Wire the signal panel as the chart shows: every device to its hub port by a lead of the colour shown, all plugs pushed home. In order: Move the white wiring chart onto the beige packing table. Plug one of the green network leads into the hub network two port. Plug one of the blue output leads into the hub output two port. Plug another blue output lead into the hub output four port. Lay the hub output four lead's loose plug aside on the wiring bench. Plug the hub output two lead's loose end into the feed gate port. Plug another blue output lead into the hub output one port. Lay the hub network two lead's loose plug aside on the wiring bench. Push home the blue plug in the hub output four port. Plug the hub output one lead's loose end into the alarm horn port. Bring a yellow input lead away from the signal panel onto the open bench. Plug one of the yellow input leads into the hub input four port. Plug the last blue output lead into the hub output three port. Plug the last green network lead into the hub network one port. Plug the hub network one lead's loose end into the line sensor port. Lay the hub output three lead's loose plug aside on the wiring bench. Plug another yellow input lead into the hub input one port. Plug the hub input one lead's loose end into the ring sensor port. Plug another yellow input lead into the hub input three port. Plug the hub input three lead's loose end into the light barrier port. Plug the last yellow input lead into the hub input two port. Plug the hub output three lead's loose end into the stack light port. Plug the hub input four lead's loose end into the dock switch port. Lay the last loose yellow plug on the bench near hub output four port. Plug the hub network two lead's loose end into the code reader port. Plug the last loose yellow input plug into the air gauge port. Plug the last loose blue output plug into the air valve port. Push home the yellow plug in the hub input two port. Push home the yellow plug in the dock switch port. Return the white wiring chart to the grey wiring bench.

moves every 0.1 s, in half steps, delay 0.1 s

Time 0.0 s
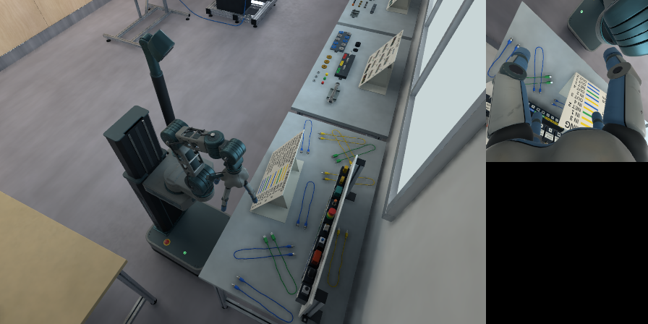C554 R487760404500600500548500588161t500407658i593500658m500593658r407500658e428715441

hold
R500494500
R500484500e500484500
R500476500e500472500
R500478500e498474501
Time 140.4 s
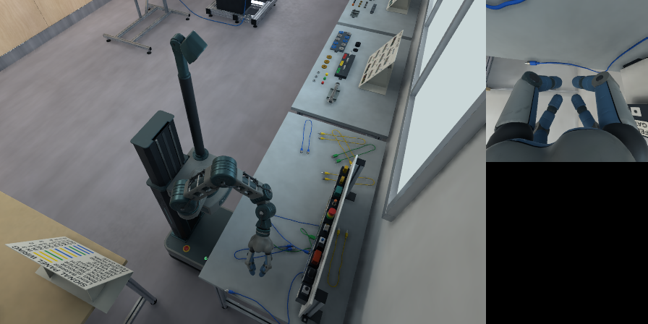C554 R509818339485567427559447439032t500474657i526500658m500525658r474500657e477726404

R478498484504538499500
R478500484502538499500
R478500484502538499500
R478500484504538499500
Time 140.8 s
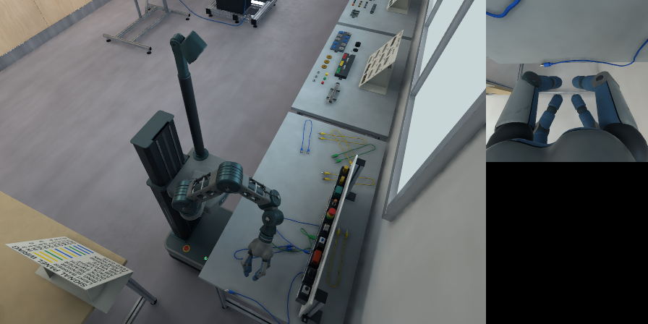C554 R504818336466569436539448424032t500474657i526500658m500525658r474500657e482729399

R477500482504538499500
R477502482502538499500
R478502484501538497500
R478502484501538497500e519522468
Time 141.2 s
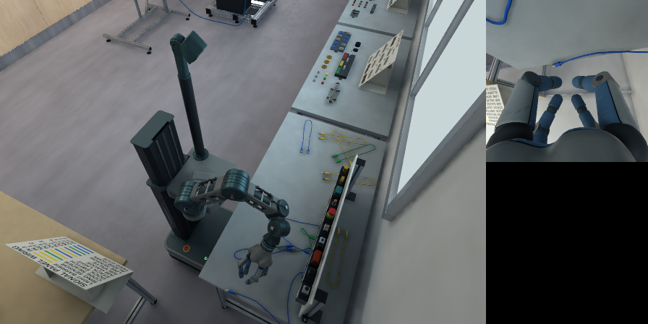C554 R499818333450571450515450415032t500474657i526500658m500525658r474500657e488732393

R475502483501538497500e523526463
R478504484501540497500
R478506484501538497500
R478506484501538497500e523506461
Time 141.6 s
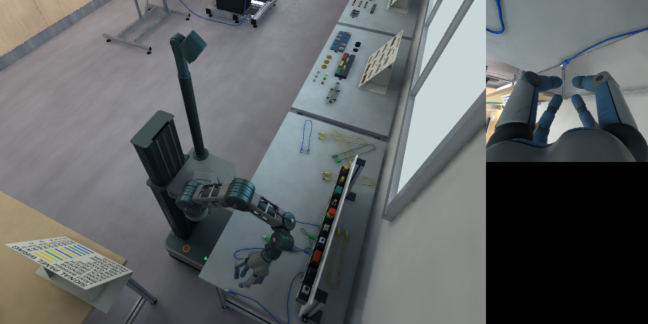C554 R494819330440573467489451414032t500474657i526500658m500525658r474500657e492736386

R478506484501538497500e523498461
R479508486501538497500e522504459
R479508486501538497500e518510460
R479510486499538498500e519510462
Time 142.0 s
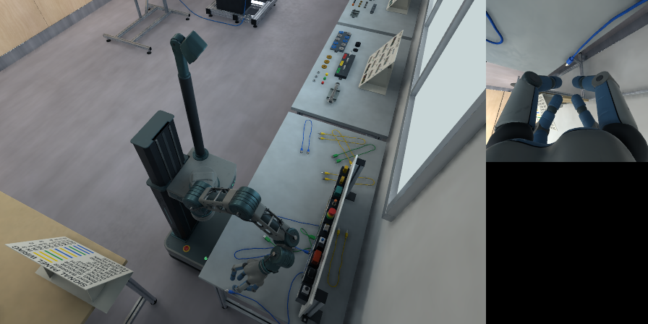C554 R489820327435574486464453420032t500474657i526500658m500525658r474500657e497738377

R479512486499538498500e515510463
R481514487499538496500e515514461
R481520487501536496500e513518462
R484530489499530498500e508526468
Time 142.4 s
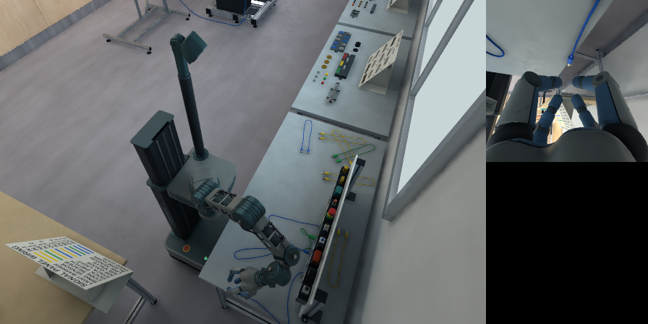C554 R484823325435576505441454434032t500474657i526500658m500525658r474500657e500740369

R485536492499522498500
R490524495499512498500
R495508497
hold
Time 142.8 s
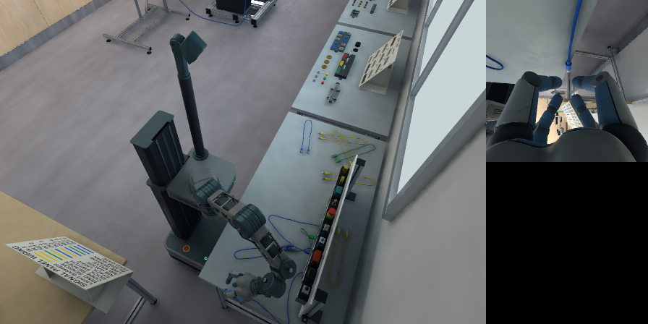C554 R482829324437577514432454443032t500474657i526500658m500525658r474500657e501745363

R500500500500500500500
R499500498
hold
hold
